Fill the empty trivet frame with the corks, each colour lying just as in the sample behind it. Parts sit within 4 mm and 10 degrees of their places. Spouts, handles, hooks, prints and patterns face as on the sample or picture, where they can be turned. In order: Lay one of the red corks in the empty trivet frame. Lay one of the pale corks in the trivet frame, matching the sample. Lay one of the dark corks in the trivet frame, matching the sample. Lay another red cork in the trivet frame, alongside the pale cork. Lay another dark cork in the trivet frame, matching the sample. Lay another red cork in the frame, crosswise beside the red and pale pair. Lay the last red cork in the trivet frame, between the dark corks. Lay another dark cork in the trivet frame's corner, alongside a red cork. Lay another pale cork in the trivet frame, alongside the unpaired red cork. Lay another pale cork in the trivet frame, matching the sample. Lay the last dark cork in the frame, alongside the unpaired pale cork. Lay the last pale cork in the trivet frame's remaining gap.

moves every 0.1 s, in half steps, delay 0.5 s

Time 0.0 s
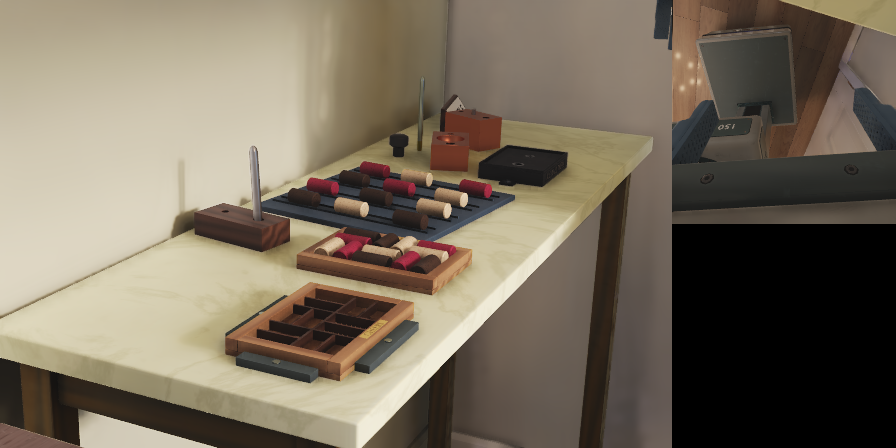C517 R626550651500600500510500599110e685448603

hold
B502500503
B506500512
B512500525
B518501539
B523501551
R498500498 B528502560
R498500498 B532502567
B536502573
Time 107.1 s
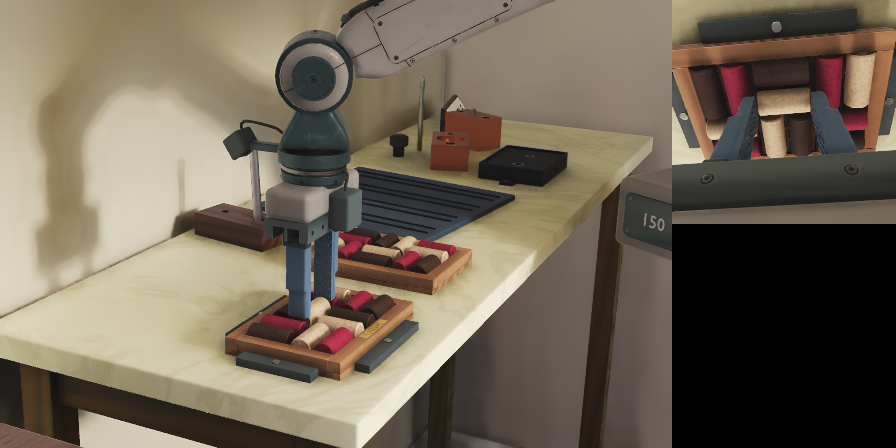C517 R500597502500600500543500590043e581504507

R500488500
R500472500499500501510e508488500
R500452500e511480503
R503440500500500500522e514474506
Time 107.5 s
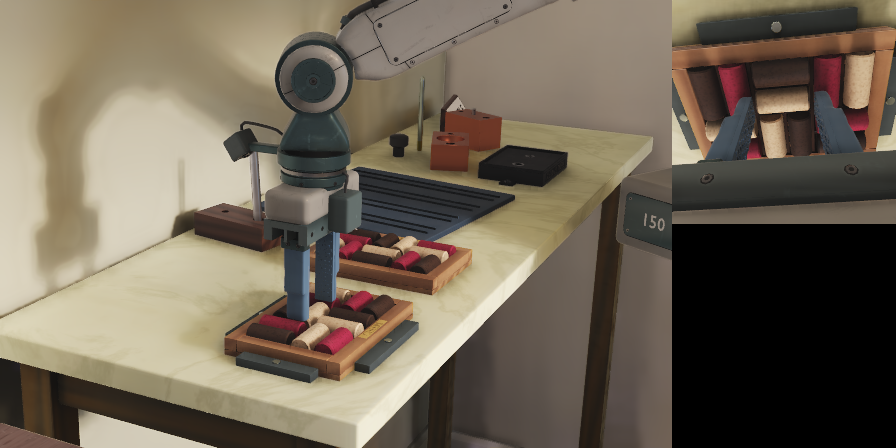C517 R500597502500600501544499590048e581504507

R513434494e521466505
R522438488500500500530e531462501
R528446486e531466499
R523456490
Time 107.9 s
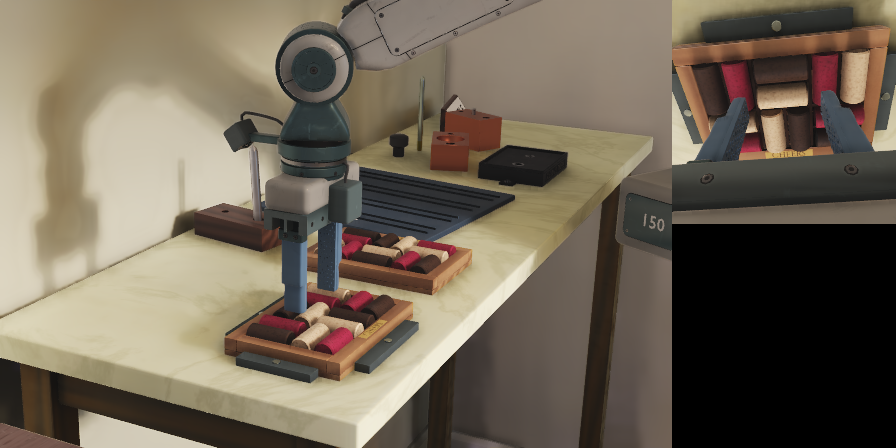C517 R500592502500600500544500590058e583502507

R516472494
R509484495
hold
R500498500
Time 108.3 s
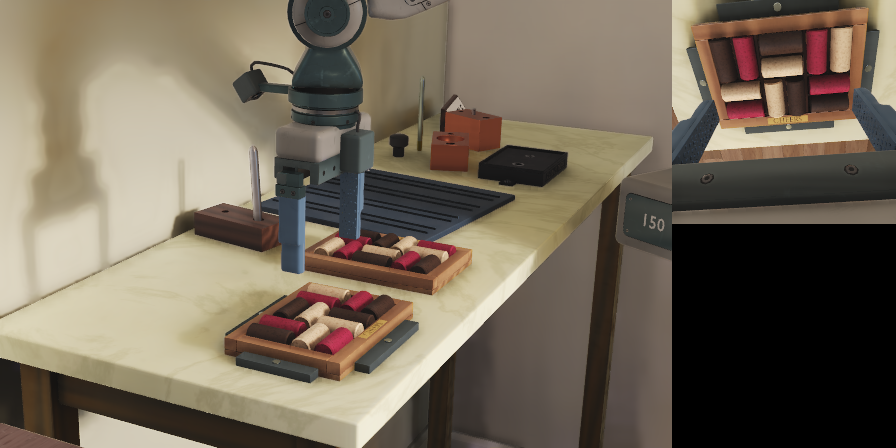C517 R504579500499600500544500590110e588494508

hold
hold
hold
hold
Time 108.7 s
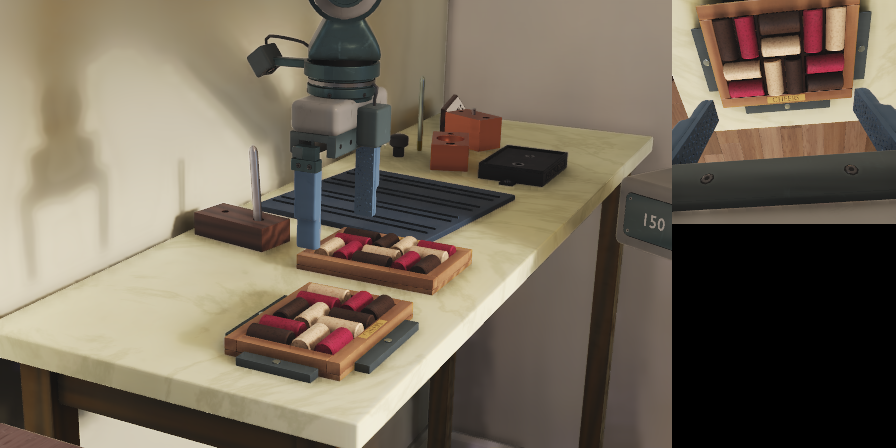C517 R506575498500600500544500590110e590492508

hold
hold
hold
hold
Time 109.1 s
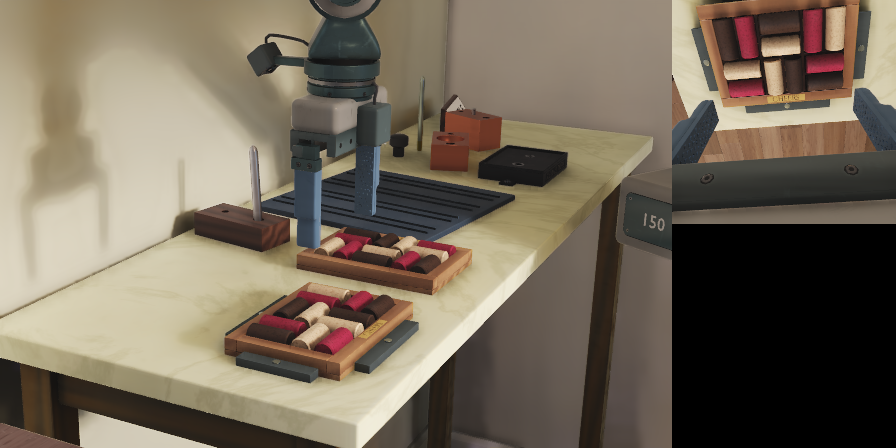C517 R506575499500600500544500590110e590492508

hold
hold
hold
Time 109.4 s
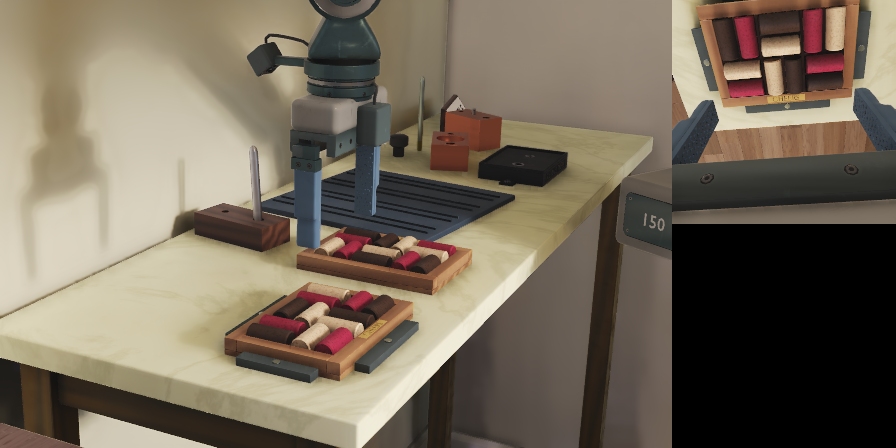C517 R506575499500600500544500590110e590492508

hold
hold
hold
hold
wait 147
done
